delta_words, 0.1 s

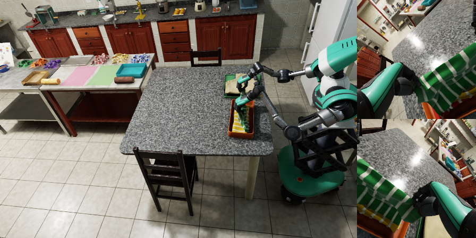R 354 1119 1467, 2 100 0, -98 2 20, 0, tips 18 50 120, 24 60 126, 4 52 124, -12 50 122, -27 53 109. L 298 1119 1249, 0 100 0, 96 0 -28, 0, tips 13 -63 114, 20 -48 122, 3 -54 124, -13 -51 122, -27 -53 109. Base. Camera 2109, -9 68 73, 99 13 0

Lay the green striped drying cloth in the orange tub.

R left 13 down 12 away 3 tipaway 0t502524485i496475489m501494497r500500500l500500500 L left 13 down 12 away 3 tipaway 0t506491494i499512494m502507496r500500500l500500500
